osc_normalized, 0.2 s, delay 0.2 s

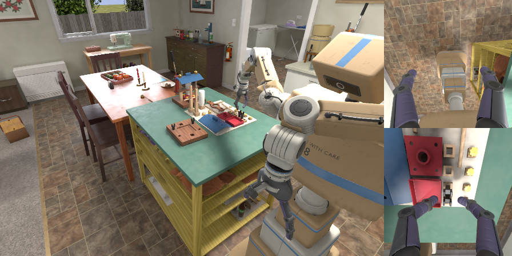R -218 -700 104, 0 0 -100, -100 -1 0, 39, tips 0 -29 146, 0 27 146. L 407 41 264, 0 0 -100, 0 -100 0, 126, tips 0 75 146, 0 -74 147. Base. Camera 764 242 768, -44 -72 -53, -85 53 -2

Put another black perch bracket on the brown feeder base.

[0.002, -0.003, -0.031, 0.008, -0.001, 0.000, 0.49, 0.000, 0.025, 0.000, 0.000, -0.032, 0.001, 0.000, 0.000, 0.000, 0.000, 0.000, 0.000, -1.00, 0.000, 0.000, 0.000, 0.000, 0.000, 0.000, 0.000, 0.000, 0.000]
